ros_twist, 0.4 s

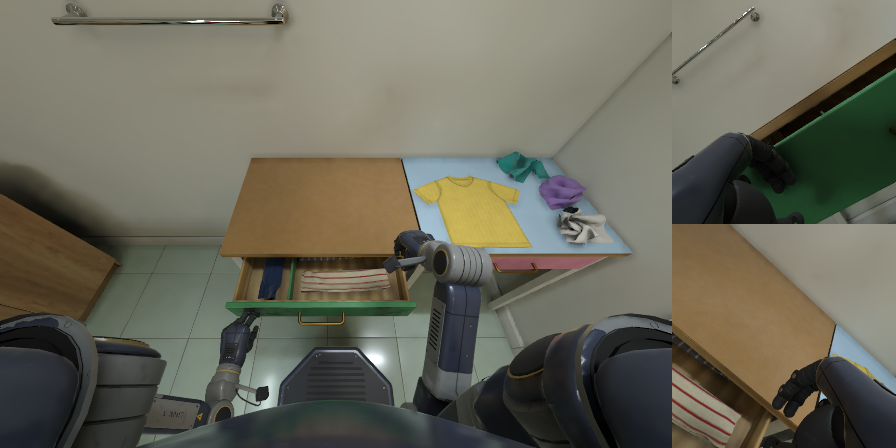R 375 -178 903, 1 0 -100, 100 9 1, 26, tips 15 26 124, 23 67 126, 6 67 125, -10 41 66, -21 39 60. L 257 253 702, 64 -6 -77, -77 -5 -64, 26, tips 15 -26 124, 24 -67 125, 6 -68 126, -10 -40 66, -22 -39 59. Base. Head 0 54. Camera 103 1 1447, 58 0 -81, 0 -100 0

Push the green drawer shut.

right_twist: {linear: {x: 0.001, y: 0.000, z: 0.000}, angular: {x: 0.00, y: 0.00, z: 0.00}}
right_gripper: {position: 0.027}
right_thumb: {thumb_x: 0.000, thumb_y: 0.000, thumb_z: 0.000}
right_index: {index_x: 0.000, index_y: 0.000, index_z: 0.000}
right_middle: {middle_x: 0.000, middle_y: 0.000, middle_z: 0.000}
right_ring: {ring_x: 0.000, ring_y: 0.000, ring_z: 0.000}
right_little: {little_x: 0.000, little_y: 0.000, little_z: 0.000}
left_twist: {linear: {x: 0.086, y: 0.000, z: -0.002}, angular: {x: 0.02, y: -0.07, z: 0.02}}
left_gripper: {position: 0.028}
left_thumb: {thumb_x: 0.000, thumb_y: 0.000, thumb_z: 0.000}
left_index: {index_x: 0.000, index_y: 0.000, index_z: 0.000}
left_middle: {middle_x: 0.000, middle_y: 0.000, middle_z: 0.000}
left_ring: {ring_x: 0.000, ring_y: 0.000, ring_z: 0.000}
left_little: {little_x: 0.000, little_y: 0.000, little_z: 0.000}
cmd_vel: {linear: {x: 0.000, y: 0.000}, angular: {z: 0.000}}
head: {pan: 0.00, tilt: 0.00}
